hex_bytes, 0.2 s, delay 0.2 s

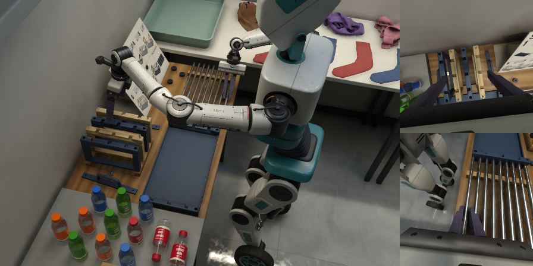R 197 1428 1512, -11 85 -51, -98 0 22, 18. L -281 1183 1182, -19 98 4, 22 0 98, 128. Base. Camera 2174, 3 75 66, 100 -4 0

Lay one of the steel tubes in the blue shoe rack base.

800800800800800800FFF800800800800800800000800800800
